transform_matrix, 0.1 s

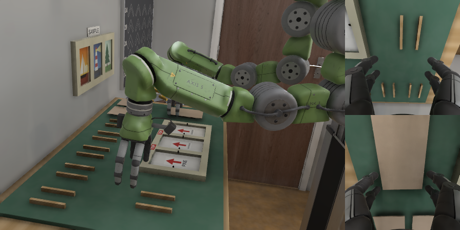R 505 -361 39, -3 0 -100, 0 100 0, 105, tips 18 -61 147, 18 60 147, -18 61 146, -18 -61 146. L 523 279 96, 7 0 -100, 0 100 0, 108, tips 18 62 147, 18 -61 147, -18 -62 147, -18 62 147. Base. Camera 352 924 489, 12 -93 -35, -99 -15 7
right matrix: -1.000 0.002 -0.030 0.505 0.002 1.000 0.001 -0.361 0.030 0.001 -1.000 0.039; gripper: 0.105; thumb: 0.018 -0.061 0.147; index: 0.018 0.060 0.147; middle: -0.018 0.061 0.146; ring: -0.018 -0.061 0.146
left matrix: -0.998 0.001 0.066 0.523 0.001 1.000 -0.003 0.279 -0.066 -0.003 -0.998 0.096; gripper: 0.108; thumb: 0.018 0.062 0.147; index: 0.018 -0.061 0.147; middle: -0.018 -0.062 0.147; ring: -0.018 0.062 0.147
base: 0.000 0.000 0.000

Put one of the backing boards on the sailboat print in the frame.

right matrix: -1.000 0.002 -0.029 0.505 0.002 1.000 0.001 -0.361 0.029 0.001 -1.000 0.032
left matrix: -0.998 0.001 0.065 0.523 0.001 1.000 -0.003 0.279 -0.065 -0.003 -0.998 0.096; gripper: 0.107; index: 0.018 -0.062 0.147; middle: -0.018 -0.061 0.147
